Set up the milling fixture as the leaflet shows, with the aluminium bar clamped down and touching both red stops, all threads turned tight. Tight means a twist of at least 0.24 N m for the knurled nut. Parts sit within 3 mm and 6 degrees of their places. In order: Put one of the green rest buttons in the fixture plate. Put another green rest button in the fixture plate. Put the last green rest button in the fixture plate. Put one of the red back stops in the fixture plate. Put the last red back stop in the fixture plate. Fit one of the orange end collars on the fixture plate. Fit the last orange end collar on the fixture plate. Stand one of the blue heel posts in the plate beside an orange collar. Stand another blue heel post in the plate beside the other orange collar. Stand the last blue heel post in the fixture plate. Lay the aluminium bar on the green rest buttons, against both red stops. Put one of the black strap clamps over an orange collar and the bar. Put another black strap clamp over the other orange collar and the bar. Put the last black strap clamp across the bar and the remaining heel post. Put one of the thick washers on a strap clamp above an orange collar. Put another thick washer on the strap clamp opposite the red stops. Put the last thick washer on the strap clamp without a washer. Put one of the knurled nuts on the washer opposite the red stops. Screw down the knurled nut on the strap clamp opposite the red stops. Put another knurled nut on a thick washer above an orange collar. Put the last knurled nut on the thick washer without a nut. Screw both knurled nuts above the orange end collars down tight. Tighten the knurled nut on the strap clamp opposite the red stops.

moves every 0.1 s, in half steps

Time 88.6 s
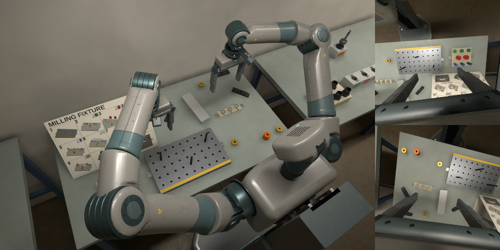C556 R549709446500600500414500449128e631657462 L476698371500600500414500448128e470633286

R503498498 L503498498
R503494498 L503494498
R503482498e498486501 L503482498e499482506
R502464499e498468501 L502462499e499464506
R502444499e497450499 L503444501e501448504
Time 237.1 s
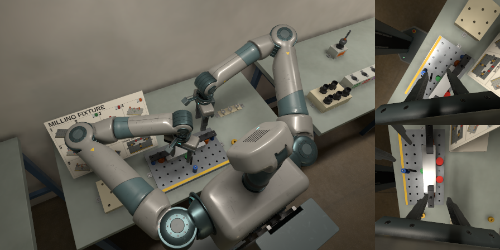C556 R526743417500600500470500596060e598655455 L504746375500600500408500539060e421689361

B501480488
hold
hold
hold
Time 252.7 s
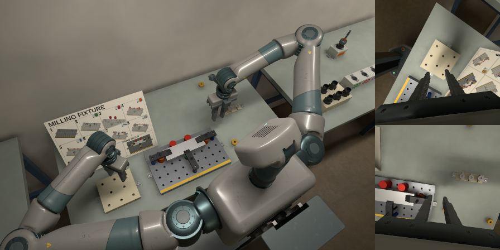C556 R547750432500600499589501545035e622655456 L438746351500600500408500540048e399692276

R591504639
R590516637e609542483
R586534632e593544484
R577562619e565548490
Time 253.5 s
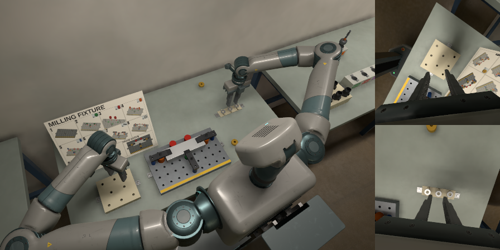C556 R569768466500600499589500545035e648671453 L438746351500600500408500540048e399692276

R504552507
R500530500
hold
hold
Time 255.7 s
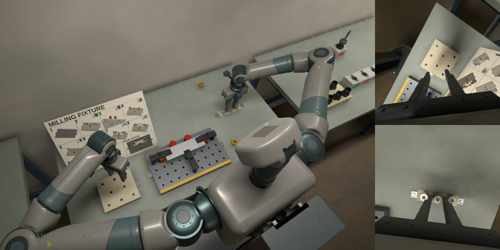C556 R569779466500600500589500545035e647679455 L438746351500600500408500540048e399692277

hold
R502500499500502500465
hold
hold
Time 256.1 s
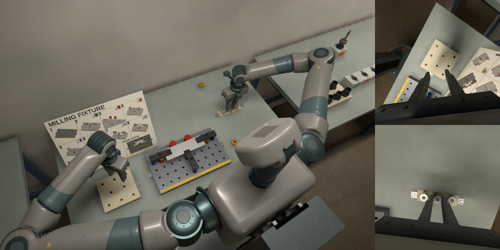C556 R569780466500600500590500544025e647680455 L438746351500600500408500540048e399692277

hold
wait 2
R502484499
R501466497500498500500
R497432492501488502500
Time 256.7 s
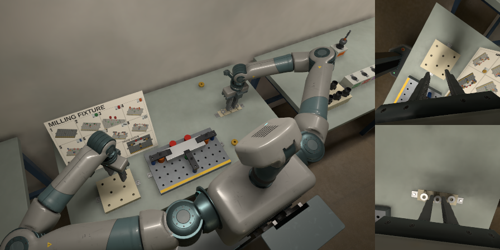C556 R569777466500600500589500545025e647679455 L438746351500600500408500540048e399692277

R492402484501474502500
R479380466500450500500
R464374442500428500500e479438497
R446390416499408498500e451440506
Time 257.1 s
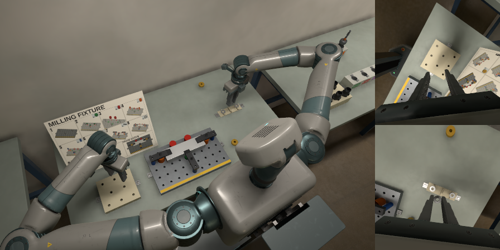C556 R565758460499600501573500568025e648672453 L438746351500600500408500540048e399692277

R432414394499394498500e431442512
R422446379499386498500e410456520
R416468371499384498500e393466524
R414486365497386499500e376476523
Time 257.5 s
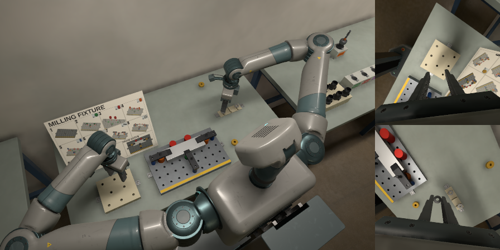C556 R552749442501600501518499598025e636663456 L438746351500600500408500540048e399692277

R413496363498390501500e365484521
R414502365498402501500e356484515
R419506371498418501500e354488509
R431512390498444501500e370496503
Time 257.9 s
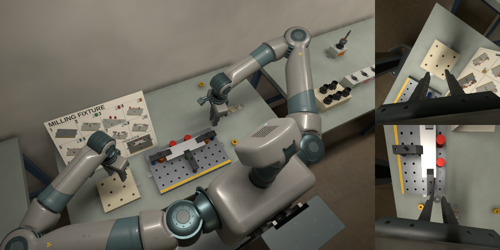C556 R538750420501600501465499594025e613660459 L438746351500600500408500540048e399692277

R445518414497466502500e392504497
R466522446e432514500
R487526473498494501500
R498520489
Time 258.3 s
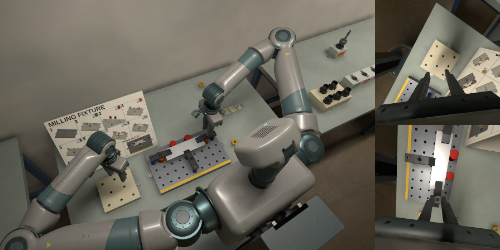C556 R532753412500600500455500589025e598661459 L438746351500600500408500540048e399692277

R502512499
R502504499
hold
hold
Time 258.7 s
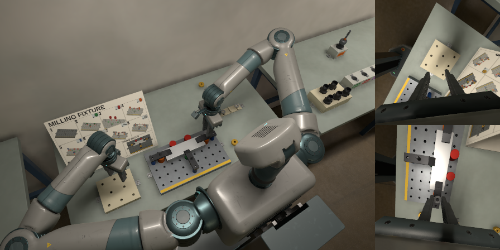C556 R532754412500600500455500589025e598662459 L438746351500600500408500540048e399692277

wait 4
R504500499
hold
hold
R502504499
R502508499
R502512499
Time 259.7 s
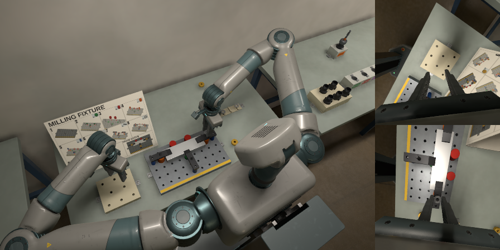C556 R532755412500600500455500589025e597662459 L438746351500600500408500540048e399692277

R502514499
R502520499
R502526499
R502530499
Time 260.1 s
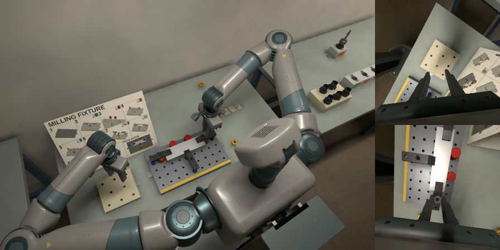C556 R532758411500600500455500589025e597665459 L438746351500600500408500540048e399692277

R503528501
R503520501
R503512501
hold
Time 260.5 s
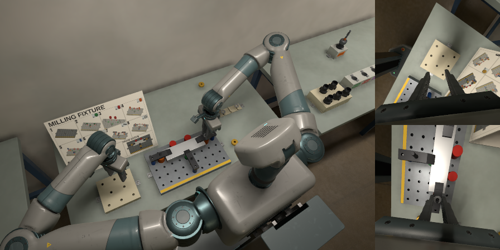C556 R532762412500600500455500589025e596668460 L438746351500600500408500540048e399692277

hold
hold
R503500498500500500511
hold
hold
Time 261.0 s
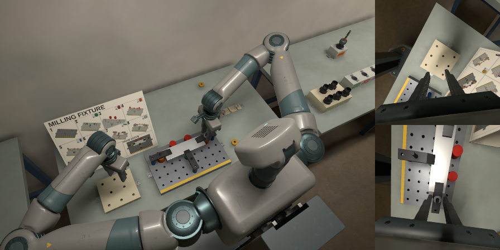C556 R532762412500600500455500589036e596668460 L438746351500600500408500540048e399692277

hold
R502492499
R503478501
R506460506e517470496
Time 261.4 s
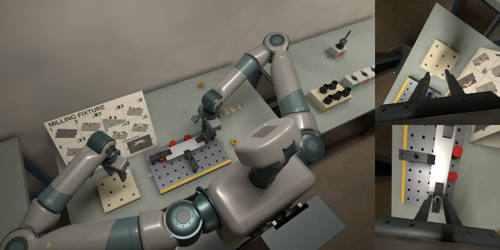C556 R532762411500600500455500589036e596667460 L438746351500600500408500540048e399692277

R514442514500502500500e534460494
R532438537500512500500e570460497
R556448569500530500500e610478499
R577462597500552500500e643494498
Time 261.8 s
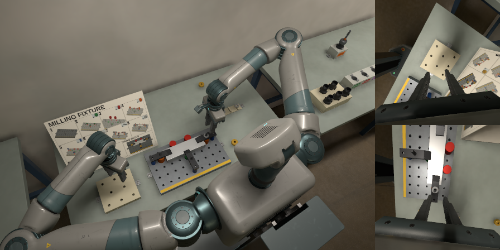C556 R537752418500600500464500593036e605661459 L438746351500600500408500540048e399692277

R593478618500572500500e658504491
R601488625500588500500e657512484
R600494628500598500500e646520477
R602498627502606499497e635522472
